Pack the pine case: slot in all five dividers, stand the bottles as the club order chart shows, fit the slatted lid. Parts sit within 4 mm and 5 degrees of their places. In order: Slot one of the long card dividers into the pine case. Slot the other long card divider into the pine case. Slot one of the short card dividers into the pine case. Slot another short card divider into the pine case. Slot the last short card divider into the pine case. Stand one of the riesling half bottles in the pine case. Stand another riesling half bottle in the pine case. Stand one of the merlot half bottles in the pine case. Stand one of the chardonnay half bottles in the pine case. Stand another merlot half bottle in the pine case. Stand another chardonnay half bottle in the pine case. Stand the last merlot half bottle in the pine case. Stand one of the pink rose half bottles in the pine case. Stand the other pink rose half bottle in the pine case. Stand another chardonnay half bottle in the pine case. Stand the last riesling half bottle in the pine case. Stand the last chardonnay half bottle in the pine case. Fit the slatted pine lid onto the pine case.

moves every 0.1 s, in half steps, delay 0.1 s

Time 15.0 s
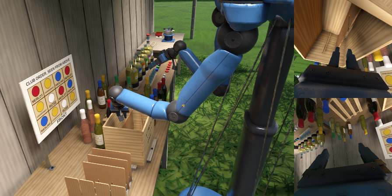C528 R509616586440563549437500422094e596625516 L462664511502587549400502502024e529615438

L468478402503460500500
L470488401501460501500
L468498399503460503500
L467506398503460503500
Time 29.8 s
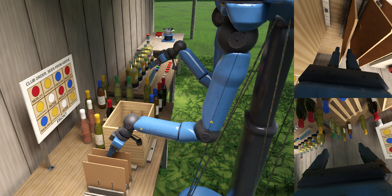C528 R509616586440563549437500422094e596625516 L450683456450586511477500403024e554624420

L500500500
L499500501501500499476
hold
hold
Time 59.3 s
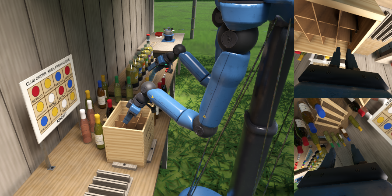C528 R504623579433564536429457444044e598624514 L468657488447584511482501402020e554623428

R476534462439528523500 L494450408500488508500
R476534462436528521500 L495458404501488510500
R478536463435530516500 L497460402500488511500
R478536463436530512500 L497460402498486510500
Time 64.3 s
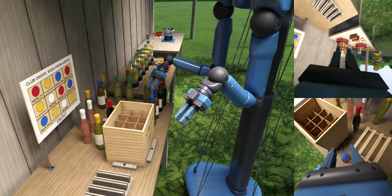C528 R502653578443571459441500581043e612625583 L526616425432562462550501413020e624625480

hold
hold
hold
hold
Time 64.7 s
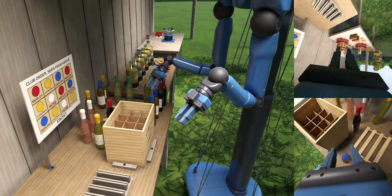C528 R502653578443571459441500581043e612625583 L527616425432562462550501413020e624625480

hold
R501518499
R503540500
R503552503500498500500
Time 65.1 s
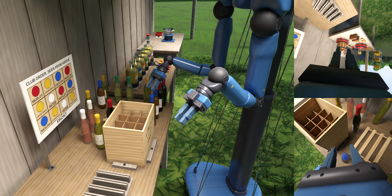C528 R502655578443571459441500581043e612625583 L526616425432562462550501413020e624624480

R503554503
R501550501
R500544500
R501532499
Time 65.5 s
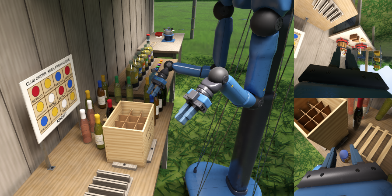C528 R502667578443571458441500581043e613625583 L527616425432562462550501413020e624625480

R501522499
R500514500
hold
hold
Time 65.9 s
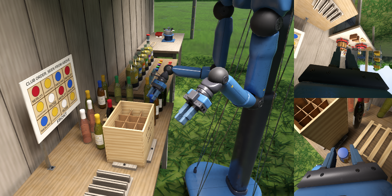C528 R502672578443571458441500581043e613625583 L527616425432562462550501413020e624625480

R500500500500500500474
hold
hold
hold
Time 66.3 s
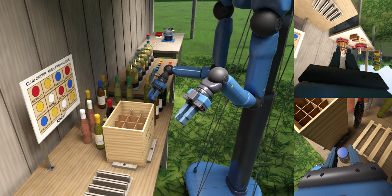C528 R502673578443571458441500581030e613625583 L527616425432562462550501413020e624625480

hold
hold
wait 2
R500474500500498500500
R501446499500494500500
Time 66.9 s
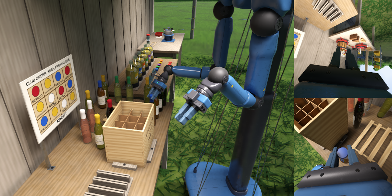C528 R502672578444571458440500580030e613625583 L527616425432562462550501413020e624625480

R499412499500490503500
R501390499500488503500
R500382497499486504500
R499384493499486504500
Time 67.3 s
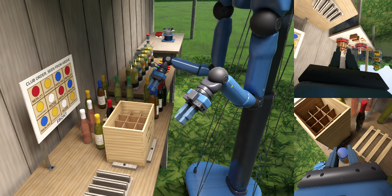C528 R503653578448572454435501576030e610625583 L526616425432562462550500413020e624625480

R497384489499486504500
R496384484500484506500
R496386476500484506500
R493388467500484503500
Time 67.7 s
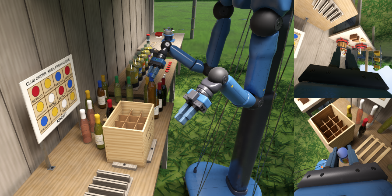C528 R502629575453572448426501568030e600624586 L526616425432562462550500413020e624625480

R491396453500482503500
R486410438499482504500
R484430421499482504500
R483448408500482503500
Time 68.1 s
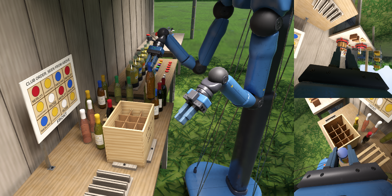C528 R500609563460572443418501558030e584621588 L526616425432562461550500413020e624625480

R480462399499484501500
R477470397499484501500
R478480395499486501500
R478486395499486501500
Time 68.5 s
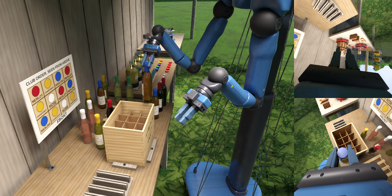C528 R495603541468571438411500547030e572617582 L526616425432562461550500413020e624625480

R477494394500486500500
R477498394500488500500
R478498395500488500500
R477500397500486500500
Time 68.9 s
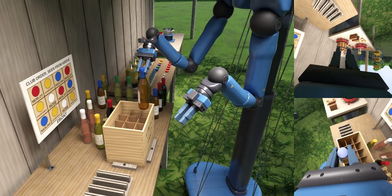C528 R490603517474571435407500537030e565613573 L526616425432562461550500413020e624625480

R476500398499488501500
R478502401499488501500
R482502414500490500500
R484500429501492501500
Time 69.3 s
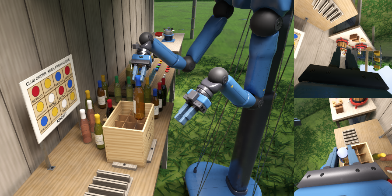C528 R485604496480571432404500529030e559607562 L526616425432562462550500413020e624625480

R488496448501494501500
R493496465500494500500
R496496484
R499494496
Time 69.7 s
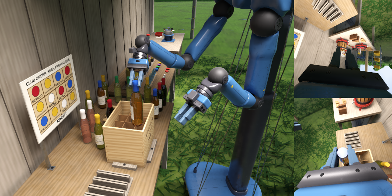C528 R482605482484571432403500523030e555602556 L526616425432562462550501413020e624625480

R500494500
hold
R501494501
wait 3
R503494503
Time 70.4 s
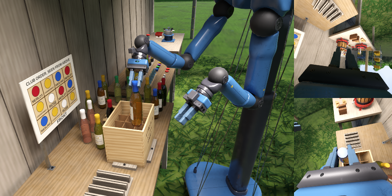C528 R482605482484571432403500523030e554601555 L526616425432562462550501413020e624625480

R504492504
hold
hold
hold
R504518501
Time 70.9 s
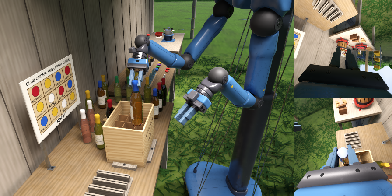C528 R482605482484571432403500523030e554601555 L526616425432562462550501413020e624625480

R504540501
R506556503
R503558503
R503556503500500500500
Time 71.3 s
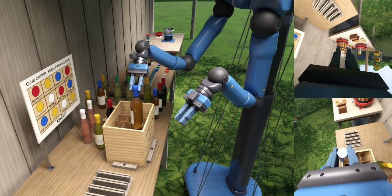C528 R483613482484571431403500523030e557604557 L526616425432562462550501413020e624625480

R501546501
R503544503
R504546501
R503562500
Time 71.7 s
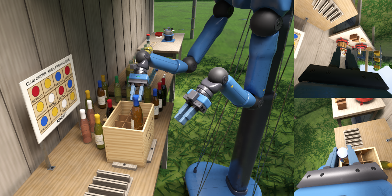C528 R482626482483571431403500523030e560607558 L526616425432562462550501413020e624625480

R501578501
R503590503
R503592503
R503590503
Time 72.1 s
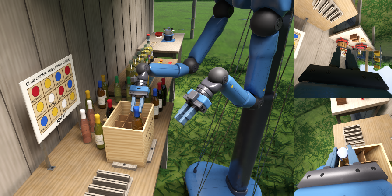C528 R482643482483571431403499523030e563609560 L526616425432562462550501413020e624625480

R503584503
R503572503
R503558503
R500538503
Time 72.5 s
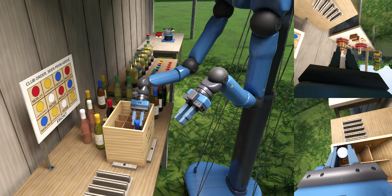C528 R483663482483571431403500523030e563609559 L526616425432562462550501413020e624625480

R500524503
R501510501
R503506500500500500510
R503500500500500500505
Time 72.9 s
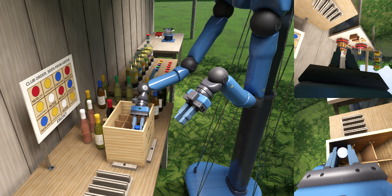C528 R482670482484571431403500523030e561607558 L526616425432562462550501413020e624625480

hold
R501502501
hold
hold
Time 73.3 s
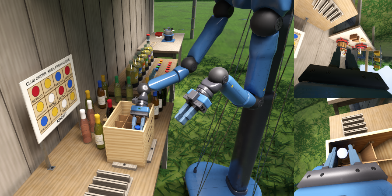C528 R483670482484571431403500523035e560607558 L527616425432562462550501413020e624624480

hold
hold
hold
hold
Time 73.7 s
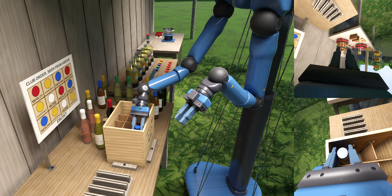C528 R483670482484571431403500523035e560607558 L527616425432562462550501413020e624624480

R500502500
hold
hold
hold
R501474501
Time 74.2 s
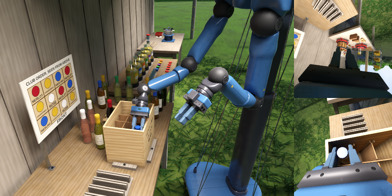C528 R483671482484571432403500523035e560607558 L527616425432562462550501413020e624625480

R501452501
R500448500
R500454500
R503466509500502500500
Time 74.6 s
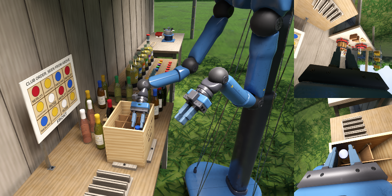C528 R483663482483571432403500523035e562608559 L527616425432562462550501413020e624625480

R505480526500506500509
R511488551500512500500
R518494575500516500500
R522498594499520499500
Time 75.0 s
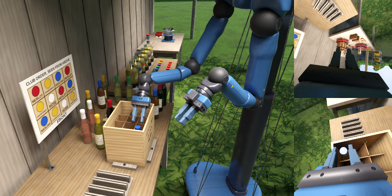C528 R484657488480571433404500528042e568613563 L526616425432562462550501413020e624625480

R523500603499524499500
R523502606500524500500
R524504605500524500500
R523504603500524500500
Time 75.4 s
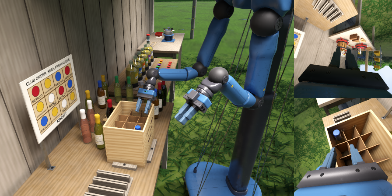C528 R489657511469571437410500544044e582621574 L527616425432562462549501413020e624625480

R522504605500524500500
R522504605500524500500
R523504606500524500500
R523504606500524500500
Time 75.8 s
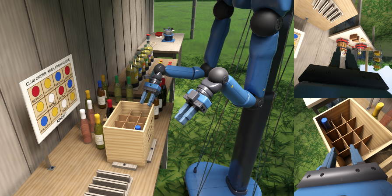C528 R494658534458571443420500560044e597624582 L527616425432562462550501413020e624625480

R523504606501526499500
R523506606503526500500
R522506608501524501500
R522504608500524500500
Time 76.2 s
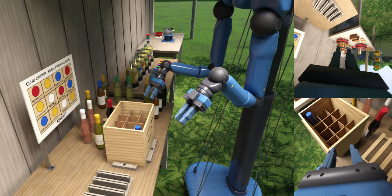C528 R499659558448571453433500574044e609625584 L527616425432562462550501413020e624625480

R524504608500524500500
R523504606500524500500
R522504602501524499500
R518504589501520499500
